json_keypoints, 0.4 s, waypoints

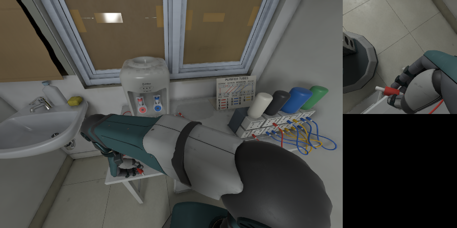R 182 357 935, 30 -62 -73, -47 57 -68, 8, tips 14 33 124, 20 56 126, 4 55 125. Base. Camera 22 190 1397, 73 15 -66, 20 -98 0
{"arm": {"points": [146.2, 431.3, 1022.7, 188.9, 349.4, 944.9, 175.7, 365.3, 925.9], "thumb": [14.5, 32.8, 124.1], "index": [20.5, 56.4, 126.0], "middle": [3.6, 55.3, 125.5]}, "base": [0.0, 0.0, 0.000]}

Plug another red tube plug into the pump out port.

{"arm": {"points": [151.8, 433.1, 1186.5, 177.8, 351.9, 1101.5, 172.0, 366.1, 1088.5], "thumb": [16.9, 48.1, 119.0], "index": [19.9, 44.6, 121.7], "middle": [4.1, 50.1, 123.2]}, "base": [-0.1, 0.0, 0.000]}
